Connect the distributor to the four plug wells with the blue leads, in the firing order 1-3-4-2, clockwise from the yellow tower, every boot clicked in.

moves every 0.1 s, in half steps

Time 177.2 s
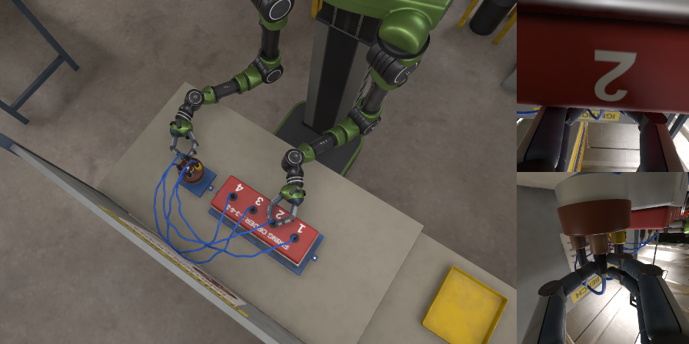C571 R410829382523500403597499523013t500483645i512513647m488513647e490839482 L493829317443498418582498443012t500516644i512486646m488488647e583839420

Rt500497500i500503500m500503500 Lt500503500i500496500m500497500
Rt500489501i500512500m500513500 Lt500511501i500489500m500486500
Rt500481501i500520500m500520500 Lt500523500i500482500m500479499
Rt500475501i500526500m500526500 Lt500527501i500476500m500474499
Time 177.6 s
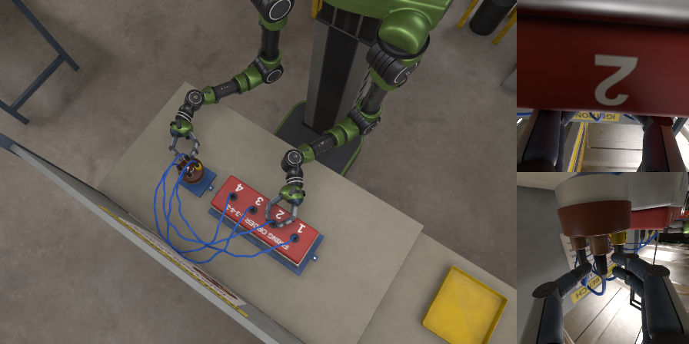C571 R410829382523500403597499523034t500473645i512523647m488524647e490839482 L493829317443498418582498443034t500527645i512476646m488476647e583839419

Rt500483500 L504498502t500517500
Lm500489500
Lt500501500i500495500
hold
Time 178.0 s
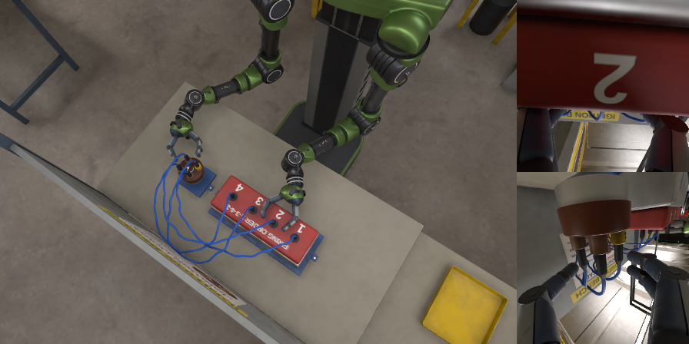C571 R411829382523500403597499523070t500456645i512542647m488543647e490839482 L493829317443498418582498443070t500544645i512457647m488457647e583839420

R501498502
R501498504 L502498503
R500496510 L506496508
R497494517501500502500 L510494515
R496488530 L520488525502500499500
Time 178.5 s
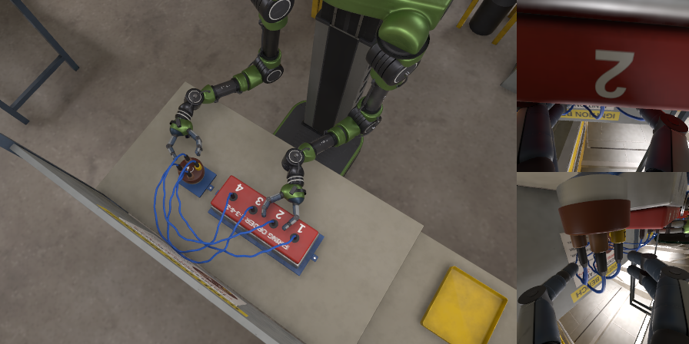C571 R410829383523501403597499523070t500456645i512543647m488543647e490839482 L494829318443499418582498443070t500544645i512457647m488457647e584839420

R491484543504500502500 L528484536503500498500
R488476560510498503500 L536476551508498494500
R485468572516498506500 L544470562513498491500
R482462582522498507500 L550462570518498487500
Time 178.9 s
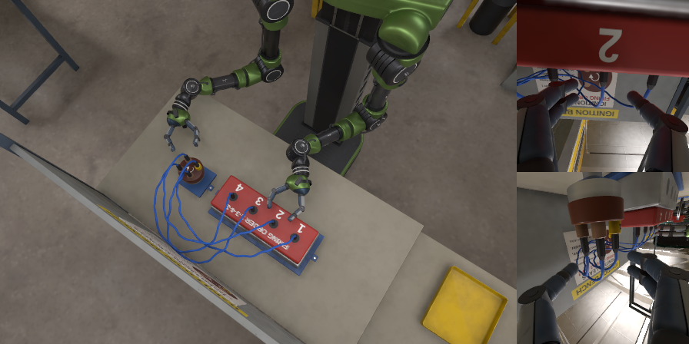C571 R408825393524507403597500524070t500456645i512543647m488543647e490839483 L500825326443505418582498443070t500544645i512457647m488457647e589839424

R481458587526498509500 L552458573521500485500
R484460580526500506500 L547460567521500485500
R487464568525502504500 L541466557520502486500
R492474547518502502500 L531476540516502491500
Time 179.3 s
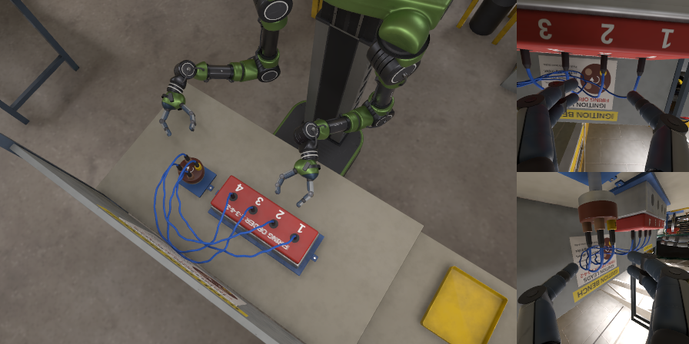C571 R405819406523521405597499523070t500456645i512543647m488543647e488839483 L507819337444519419582498443070t500544645i512457647m488457647e597838427

R494482529511502502500 L520484525511502495500
R499490516506500501500 L511490512
hold
hold
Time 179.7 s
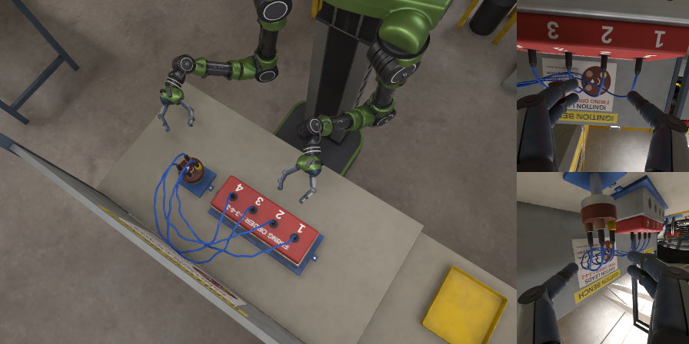C571 R404818408522525406597499523070t500456645i512543647m488543647e486839483 L509818339444523421581498442070t500544645i512457647m488457647e598838427

R501498502 L502498503500500500500
hold
hold
L503500500
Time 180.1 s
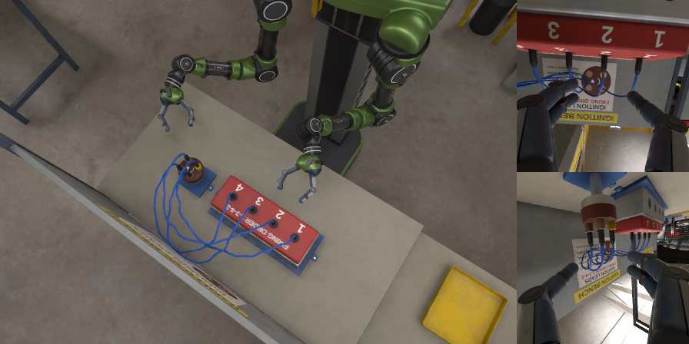C571 R404818409522525406597499523070t500456645i512543647m488543647e486839483 L509817339444523421581498442070t500544645i512457647m488457647e598838427

hold
hold
hold
hold
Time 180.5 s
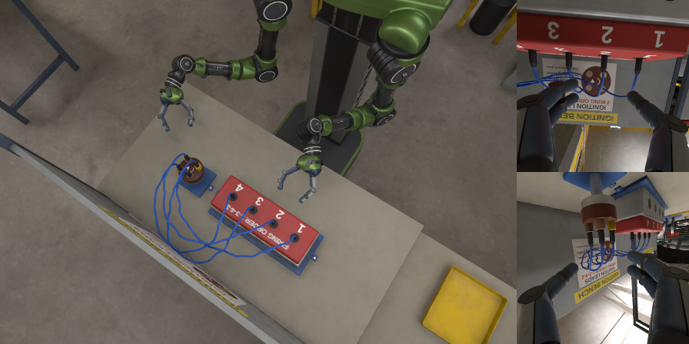C571 R404818409522525406597499523070t500456645i512543647m488543647e486839483 L509818339444523421581498442070t500544645i512457647m488457647e598838427

done
